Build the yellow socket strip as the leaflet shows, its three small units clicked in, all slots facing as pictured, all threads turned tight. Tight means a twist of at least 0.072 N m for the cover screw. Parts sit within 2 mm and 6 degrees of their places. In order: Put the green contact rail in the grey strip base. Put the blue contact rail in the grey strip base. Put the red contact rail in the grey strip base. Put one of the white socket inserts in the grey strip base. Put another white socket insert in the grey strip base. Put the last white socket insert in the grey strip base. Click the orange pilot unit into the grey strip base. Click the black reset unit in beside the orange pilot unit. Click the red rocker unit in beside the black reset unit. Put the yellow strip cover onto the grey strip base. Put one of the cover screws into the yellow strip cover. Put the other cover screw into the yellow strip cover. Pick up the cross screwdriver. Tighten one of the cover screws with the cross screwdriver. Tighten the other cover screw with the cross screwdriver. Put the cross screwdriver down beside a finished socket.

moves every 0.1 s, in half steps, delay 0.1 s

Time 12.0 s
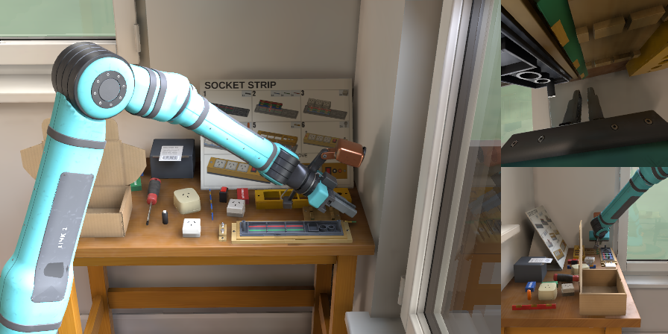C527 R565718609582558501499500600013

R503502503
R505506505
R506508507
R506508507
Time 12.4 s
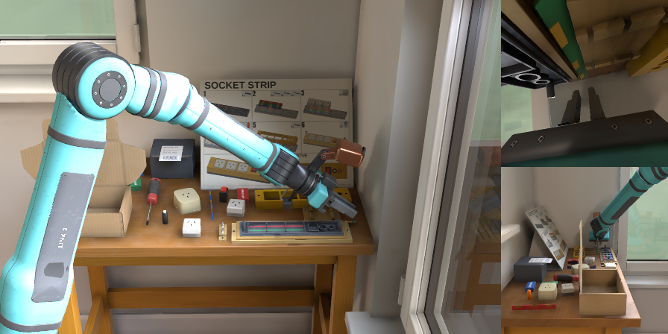C527 R566719609582557501499500600016

R503510503
R502510502502500500500
R500512500
R500512500
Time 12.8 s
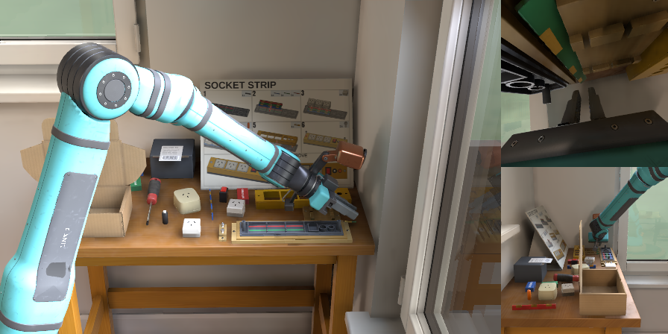C527 R567721610582557501499500600016

R498512500
R498512500
R498512500
R498510500
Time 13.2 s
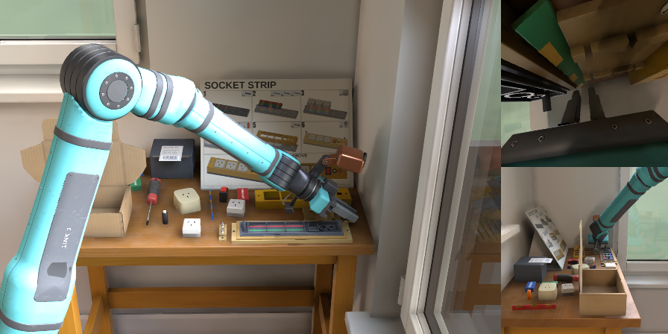C527 R567723610582557501499500600016

hold
hold
hold
hold
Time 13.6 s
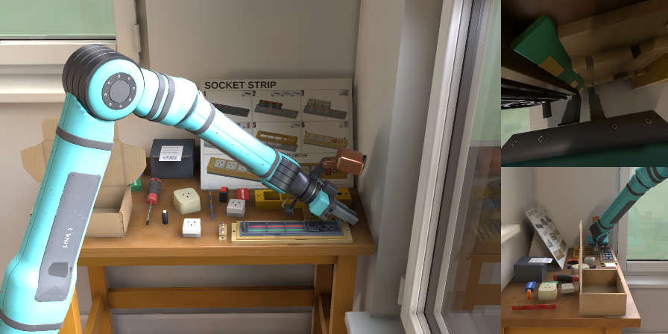C527 R567724610582557501499500600016

hold
R500498500
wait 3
R498496500
R498494502
hold
R498492502
R498492502
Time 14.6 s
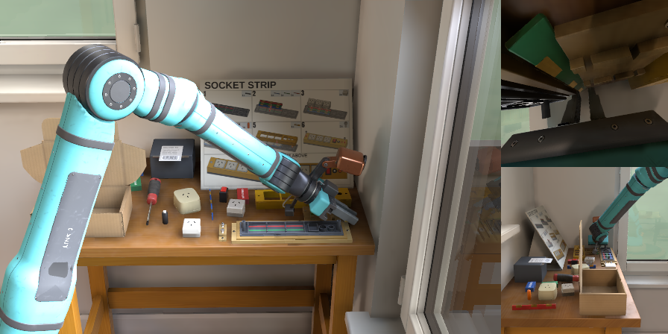C527 R567724611582557501499500600016

R499492504
R499492504
R499492504
R499494504
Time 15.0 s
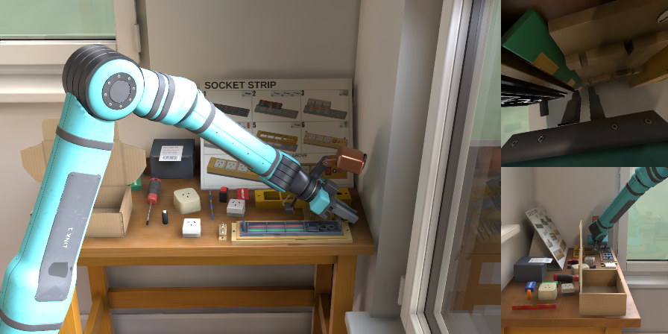C527 R567724611582557501499500600016

R498494502
hold
R498496500
hold
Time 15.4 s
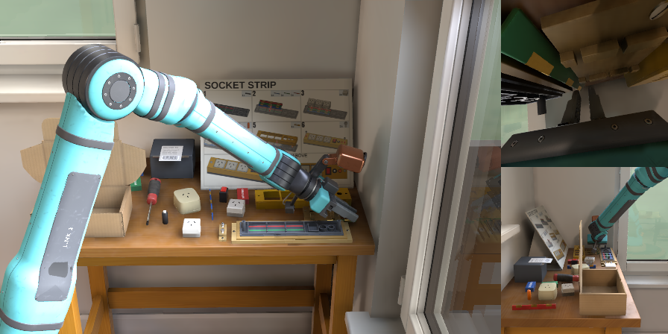C527 R567723612582557501499500600016

R498496500500500500484
hold
hold
hold
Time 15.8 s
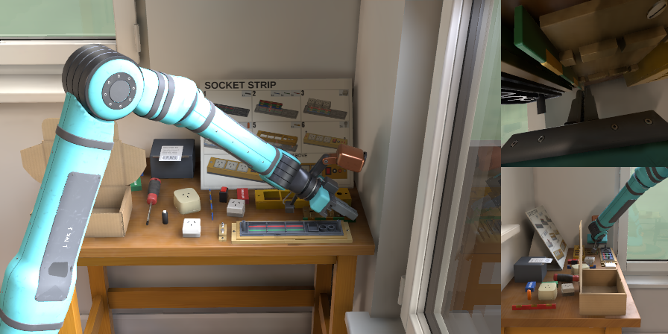C527 R567723612582557501499500600002

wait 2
R498486498
R493472497
R477456491
R455446483
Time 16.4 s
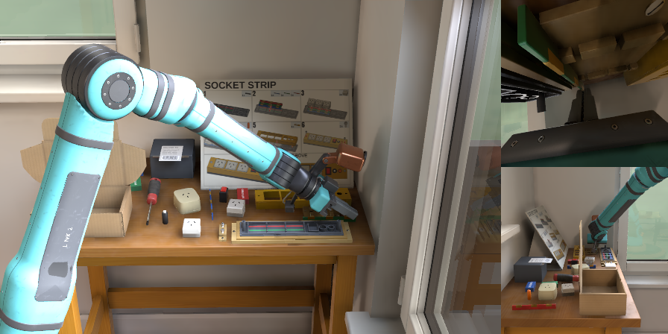C527 R567722612582557501499500600002

R425448470
R399456459
R381470453
R374484451
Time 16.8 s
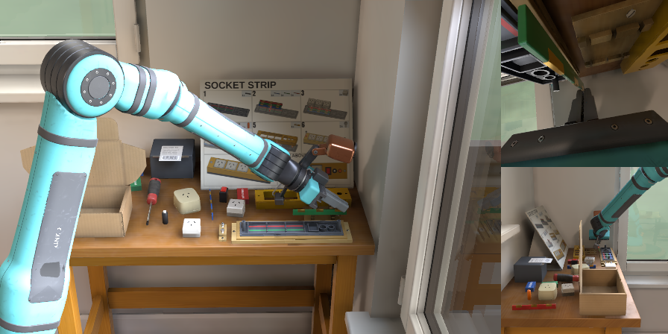C527 R556714607582557501499499600002

R383496453
R396506456
R419514467
R441518476
